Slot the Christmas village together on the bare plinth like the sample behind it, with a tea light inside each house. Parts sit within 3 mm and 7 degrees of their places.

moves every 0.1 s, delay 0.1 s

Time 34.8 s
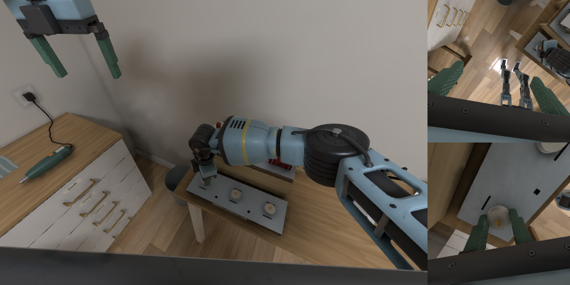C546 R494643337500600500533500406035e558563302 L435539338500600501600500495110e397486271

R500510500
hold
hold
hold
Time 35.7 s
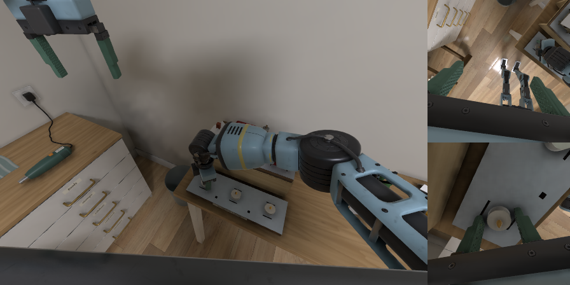C546 R494647337501600500532499405050e557565302 L435539338500600501600500495110e397486271

R501485500
R502473500500501500500
R505460498500504500500
R512454494500506500474
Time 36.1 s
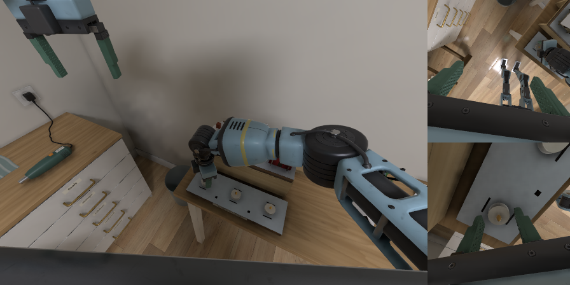C546 R495641337501600500532500405050e559562303 L435539338500600501600500495110e397486271

R522455490500507500500
R532463485499507500500
R540471482499508500500
R546480479499508500500e550482492
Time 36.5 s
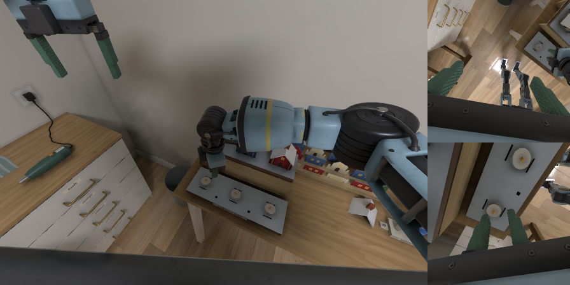C546 R504622333500600500523500403024e573550304 L435539338500600501600500495110e397486271

R549488478499508500500
R549495477499507500500
R550498477500507499500
R550500478500508499500
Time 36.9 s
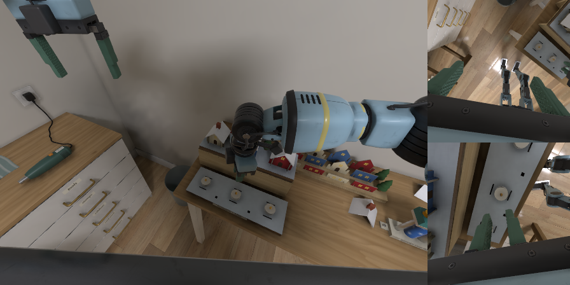C546 R524615323500600500511500401024e595544299 L435539338500600501600500495110e397486271

R551500480499508500500
R552501483499507500500e545496469
R553501488500507500500e541495466
R554500494500508499500
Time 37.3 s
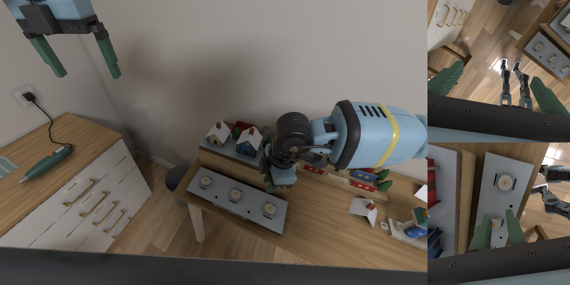C546 R546615314500600500500500400024e615543287 L435539338500600501600500495110e396486271

R554500499499508499500
R554500505499507500500
R554500511500507500500
R551500517500507499500
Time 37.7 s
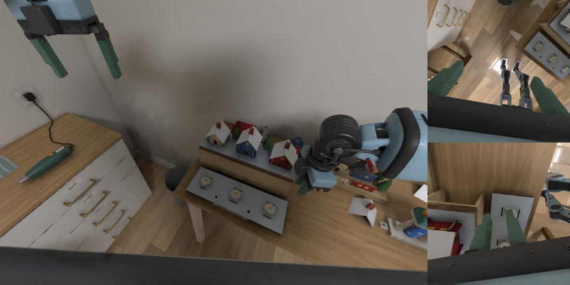C546 R570615313500600499488499401024e631543271 L435539338500600501600500495110e397486271

R550500522500508499500
R548500527500508500500e506498490
R546500529500507500500e502497497
R545500531500507499500
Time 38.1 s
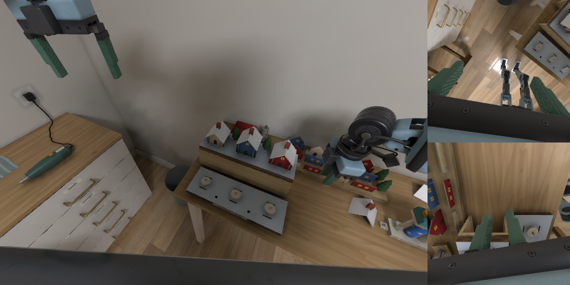C546 R592616322500600499477499403024e636543263 L435539338500600501600500495110e397486271

R544501532500507499500
R543502532501508500500
R543504532501508500500
R543509531500507499500
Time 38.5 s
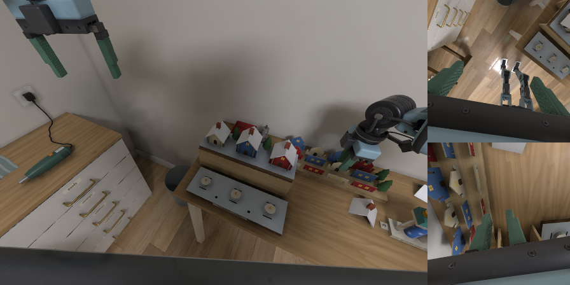C546 R611616336500600499466499406024e635544265 L435539338500600501600500495110e397486271

R540514529500507499500
R531518523501506500500
R518519514
R508515507501501499500
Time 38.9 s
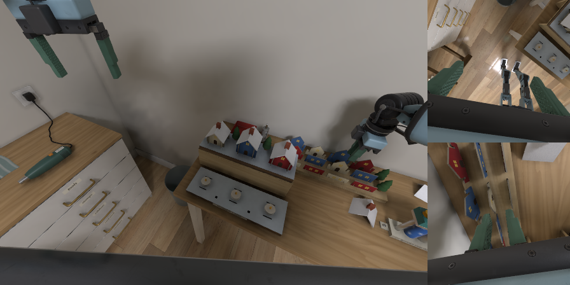C546 R628621348499600499456499410024e629548274 L435539338500600501600500495110e397486271

R502507502500501499500
R500502501
hold
hold
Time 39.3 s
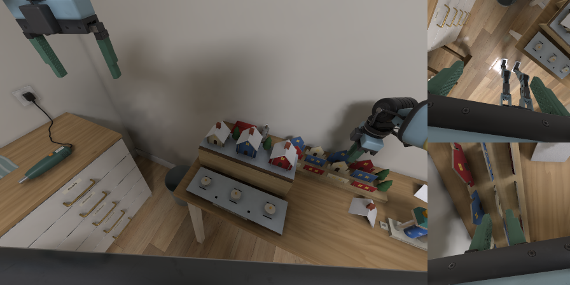C546 R630625350500600499455499411024e627550276 L435539338500600501600500495110e397486271

R499508501
R498516502
R497522501500499500500
R498523501500499500500
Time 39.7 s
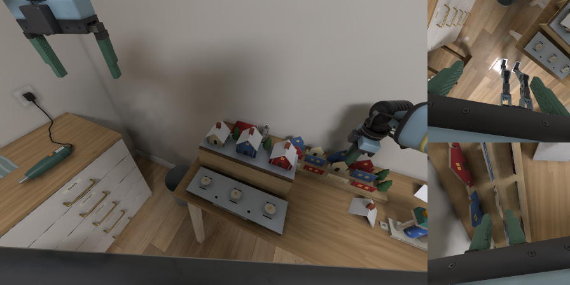C546 R630629350500600499455499411024e626552277 L435539338500600501600500495110e397486271

R499522500
R500518500
R500510501
hold
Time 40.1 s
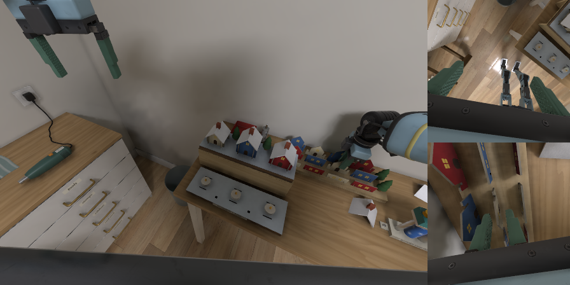C546 R629638350500600499456499410024e623557279 L435539338500600501600500495110e397486271

hold
R500500500500500500476
hold
hold
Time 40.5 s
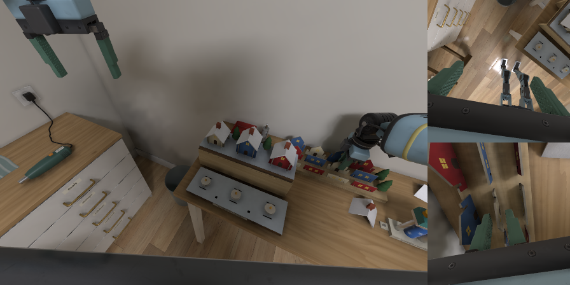C546 R629639350500600499456499410016e623557279 L435539338500600501600500495110e397486271

hold
hold
hold
R500491500
R499481499e506486497
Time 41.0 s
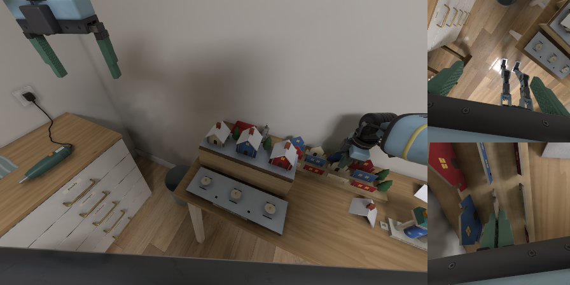C546 R629639350500600499456499410002e623557279 L435539338500600501600500495110e397486271

R494470494
R487464488
R478467479
R470475472
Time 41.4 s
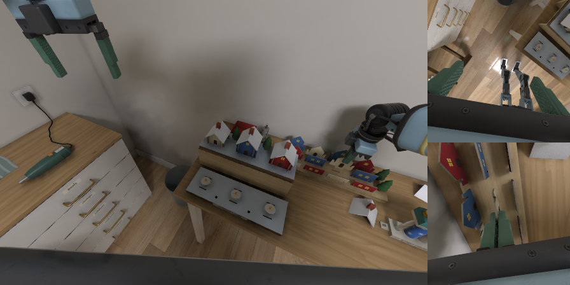C546 R626627348500600500456500410002e628549275 L435539338500600501600500495110e397486271

R466484468
R464490466
R463495465
R462497465
